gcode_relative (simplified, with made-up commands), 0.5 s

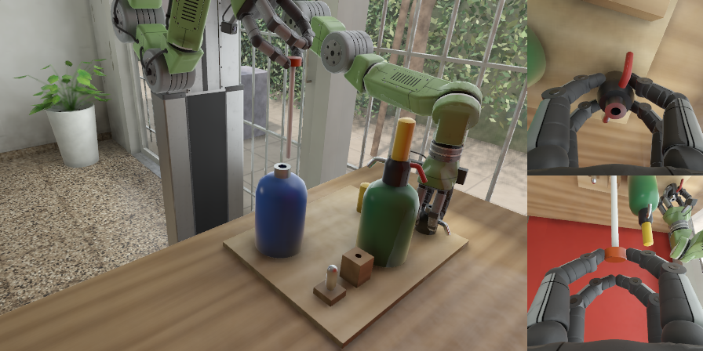R 505 -107 397, 69 26 -67, -35 94 1, 21, tips 18 -18 147, 18 19 146, -18 6 142, -18 -6 142. L 621 194 41, 0 0 -100, -31 95 0, 23, tips 19 19 145, 18 -19 145, -18 -21 145, -18 21 145. Base. Camera 983 -494 478, -74 51 -44, 56 83 2

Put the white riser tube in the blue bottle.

T1 G91 G1 X-6.7 Y-3.1 Z-6.1 A-0.2 B0.2 C0.0 S6.1
T1 M100 (middle) 0.0 1.0 1.0
T1 M100 (ring) 0.0 -0.9 1.0
T2 G91 G1 X0.0 Y0.0 Z0.0 A0.0 B0.0 C0.0 S8.0
T2 M100 (index) 1.0 -0.5 1.0
T2 M100 (middle) 1.0 -0.8 0.0
T2 M100 (ring) 1.0 -0.2 -0.7
